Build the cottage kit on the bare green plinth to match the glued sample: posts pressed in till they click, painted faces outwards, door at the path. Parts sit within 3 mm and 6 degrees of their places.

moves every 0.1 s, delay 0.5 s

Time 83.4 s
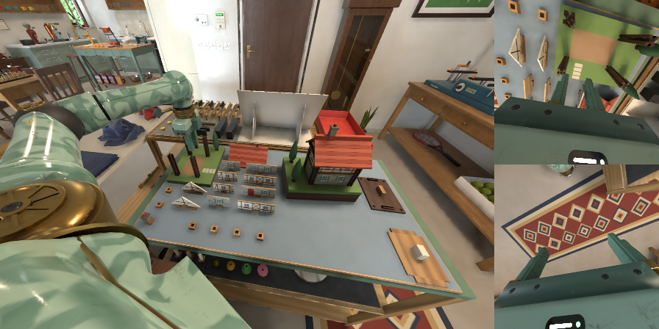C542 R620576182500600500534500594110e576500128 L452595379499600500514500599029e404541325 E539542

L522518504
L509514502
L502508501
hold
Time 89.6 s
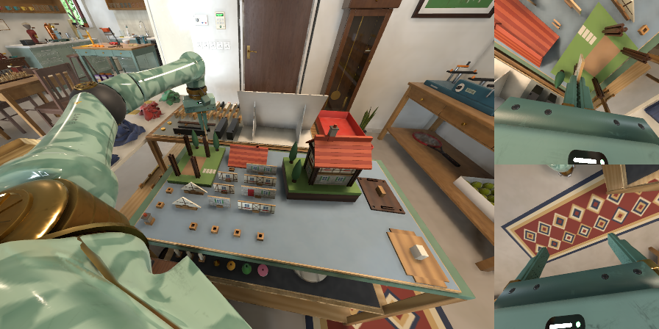C542 R620577182500600500534500594110e577500128 L456585400500600500407500464003e421535336 E539542

L485501507500468500500
L487503506501472500500
L492506504501481500500
L496509502500491500500
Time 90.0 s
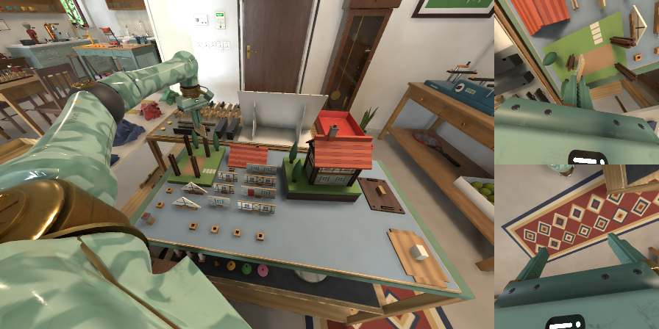C542 R620577182500600500534500594110e577500128 L450585403500600500436500423003e421534336 E539542

L498507501
hold
L500499499500500500500
L500499499
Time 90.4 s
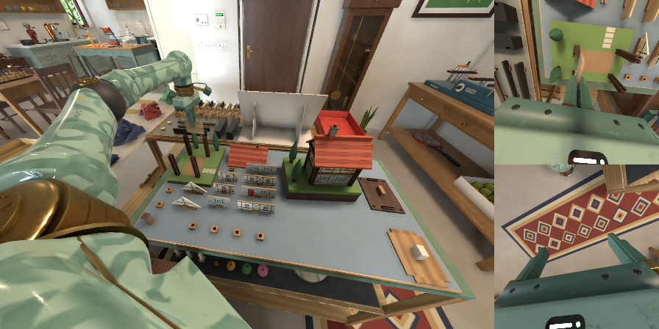C542 R620576182500600500534500594110e577500128 L443586406500600500478500402003e422533337 E539542

hold
L499501501
L497503501
L497505501
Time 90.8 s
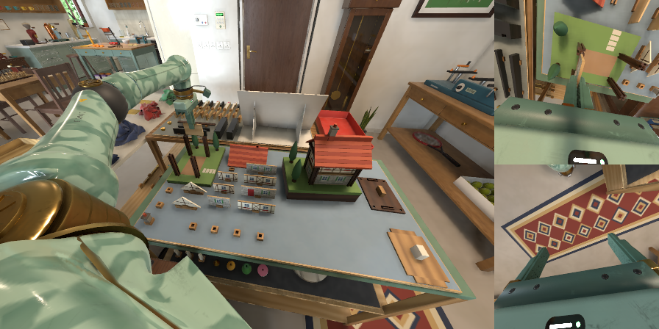C542 R620576182500600500534500594110e577500128 L442589407500600500486500401003e422534337 E539542

L498506500
L500505500
L500504500
hold
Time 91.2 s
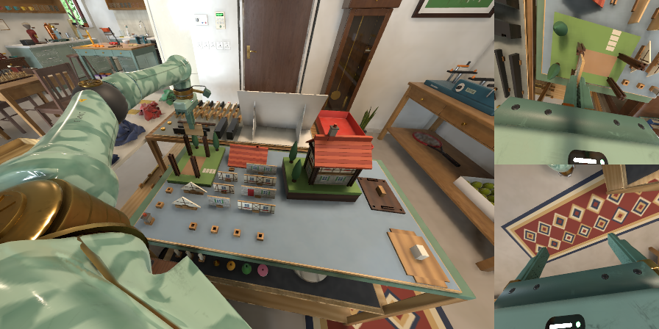C542 R620576182500600500534500594110e577500128 L442589407500600500487500401003e423534337 E539542

hold
hold
L500505499
L500511499
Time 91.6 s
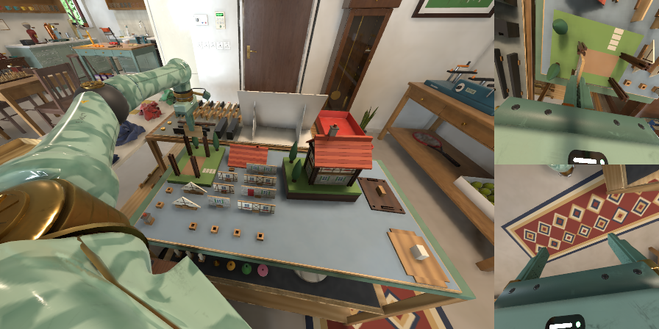C542 R620576182500600500534500594110e577500128 L441591407500600500487500401003e423535337 E539542

L500518500
L499523500
L500525500
L500525500
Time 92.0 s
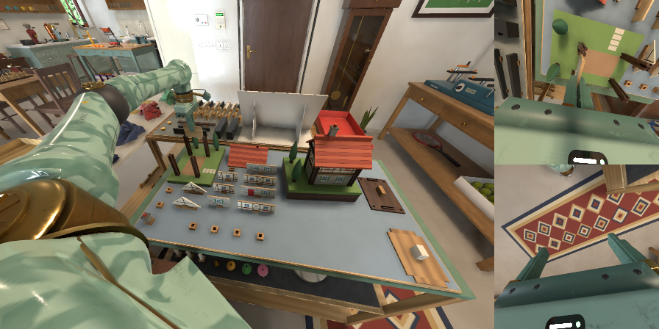C542 R620576182500600500534500594110e577500128 L442592407500600500487500401003e423535337 E539542

L500524500
L500524500
L500522500500500500500
L500520500
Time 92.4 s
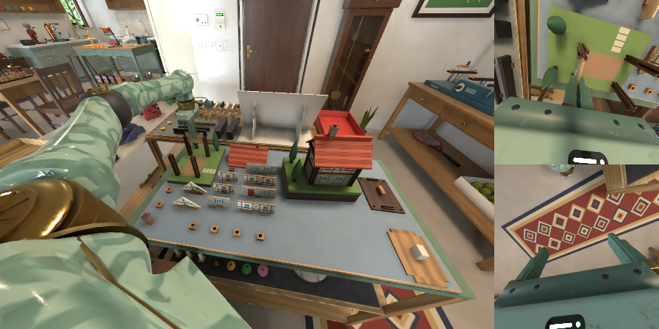C542 R620576182500600500534500594110e577500128 L441601407500600500486500401003e423538337 E539542

L500515499
L499510499
L500506500
L500504500
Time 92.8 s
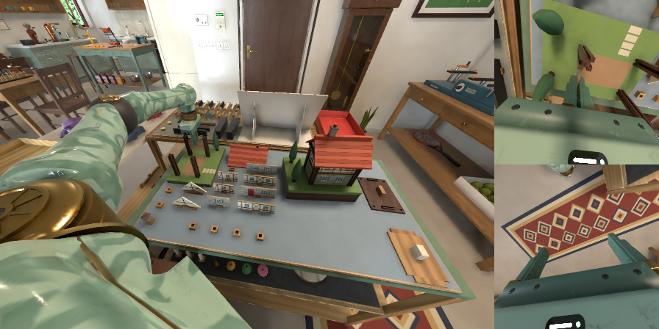C542 R620576182500600500534500594110e577500128 L441611407500600500487500401003e424542338 E539542

L500503500
hold
hold
hold
